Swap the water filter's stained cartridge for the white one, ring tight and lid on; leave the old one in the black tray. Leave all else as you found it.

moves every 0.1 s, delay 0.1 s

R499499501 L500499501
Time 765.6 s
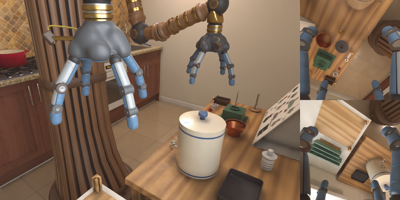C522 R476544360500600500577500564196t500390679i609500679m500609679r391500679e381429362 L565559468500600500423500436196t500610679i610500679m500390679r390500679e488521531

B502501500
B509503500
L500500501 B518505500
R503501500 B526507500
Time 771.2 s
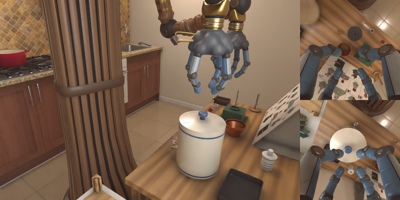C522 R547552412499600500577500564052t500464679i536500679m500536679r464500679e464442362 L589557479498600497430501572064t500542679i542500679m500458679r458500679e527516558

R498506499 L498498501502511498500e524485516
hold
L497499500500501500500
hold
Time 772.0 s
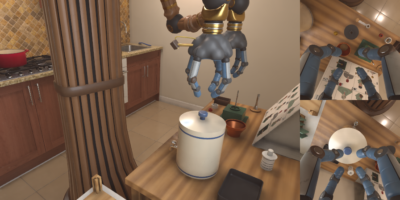C522 R547554412500600500577500564052t500464679i536500679m500536679r464500679e464444363 L589557479500600500440500580064t500542679i542500679m500458679r458500679e536510566

hold
hold
R499510498 L498499500500516500500
R500522496 L498499500500531500500
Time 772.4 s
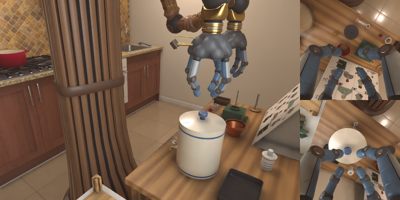C522 R547556412500600500577500564052t500464679i536500679m500536679r464500679e464445364 L589557479500600500449500586064t500542679i542500679m500458679r458500679e538509568

R500529496e502516508 L499500500500536500500
R500530496e503515509 L499499500499537500500
R499527498e503515509 L498499501499537501500
R498521499t500503500i498500500m500498500r502500500e502513507 L498498501500537501500
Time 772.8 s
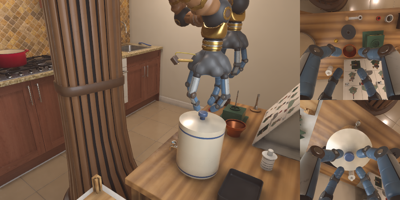C522 R548568410499600500577500564052t500464679i536500679m500536679r464500679e465450366 L589557479500600500496500600064t500542679i542500679m500458679r458500679e548501574

R497516500t500505500i495500500m500495500r505500500e502511506 L498498501500536500500
R497512500t500505500 L498499500499536500500
R498506500t500505500i495500500m500495500r505500500 L498499500499537500500
Rt500505500i495500500m500495500r505500500 L498499500500537500500
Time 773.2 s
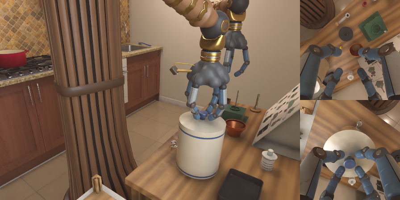C522 R548575410500600500577500564043t500469679i532500679m500532679r468500679e465455369 L589557479500600500551500586064t500542679i542500679m500458679r458500679e559490580

Rt500505500i495500500m500495500r505500500 L499498500500536500500
Rt500505500i495500500m500495500r505500500 L499498500499533501500
Rt500505500i495500500m500495500r505500500 L498499500499520501500
Rt500505500i495500500m500495500r505500500 L498499501500506500500
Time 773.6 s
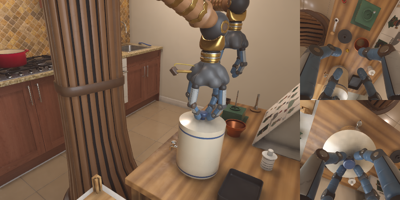C522 R548575410500600500577500564032t500475679i526500679m500526679r473500679e465455369 L589557479500600500587500549064t500542679i542500679m500458679r458500679e570478582

R498499500t500500499i495500500m500495500r501500500
Ri495500500m500499500
R498498500t500507497i493500496m500492496r509500496 L499499500500504500500
R498493500t500515494i483500490m500482490r520500490 L499499500500523500500
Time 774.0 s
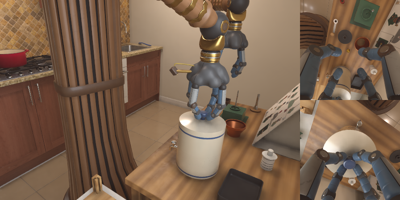C522 R548575410500600500577500564030t500475679i523500680m500524680r474500680e465455369 L589557480500600500589500546064t500542679i542500679m500458679r458500679e571477582

R498486499t500518492i478500486m500476486r526500486 L498499500499542500500e522472498
R495478498t500518490i476500485m500474484r527500484 L498499500499551500500
R488473495t500520488i473500483m499471482r529499482 L498499500500553500500
R474476488t500522487i471500481m499469480r532499480e481485480 L498498501500552500500e525466491
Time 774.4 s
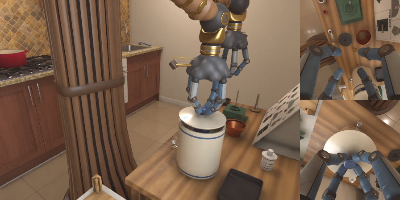C522 R546567409500600500577500564025t500479678i521500678m501523678r477501679e462450364 L589557479500600500596500473064t500542679i542500679m500458679r458500679e583461580

R461484481e471486476 L497498499500549500500
R455491478e465490476 L492498490500534500500
R454496478e464493479 L486498480499518500500
R454499478e464493481 L481499470500512501500
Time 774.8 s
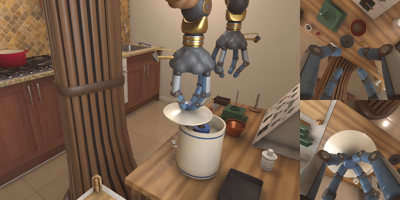C522 R527562400501600500577500564024t500479678i521500678m501523678r477501679e446445354 L586557475500600500569500427064t500542679i542500679m500458679r458500679e590453574

R455499479e463493483 L477499462500510500500
R455499479e463493485 L475500457500510500500
R455499478e462491486 L474500456500510500500
R455499478e461491488 L474499457500511500500
